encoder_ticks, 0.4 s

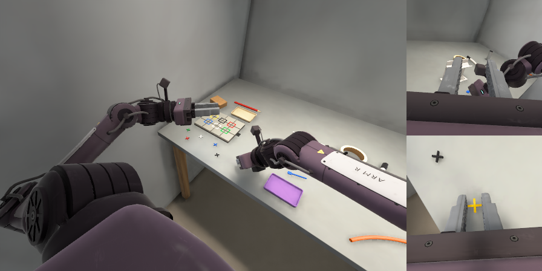R joints 91 -9 -111 70 -37 2 105, 501 252 47, 18 53 -83, 93 -37 -3, 19. L joints -41 42 54 122 -40 36 72, 438 353 273, 75 -66 5, -64 -72 26, 32. Torso joints 656. Camera 110 63 589, 49 51 -71, 72 -69 0
3081,1948,789,2839,1631,2068,3240,19,1586,2523,2658,3436,1592,2461,2862,32,656

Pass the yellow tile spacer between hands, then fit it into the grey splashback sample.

3044,1990,855,2791,1620,2195,3266,15,1602,2529,2619,3439,1609,2438,2853,32,656
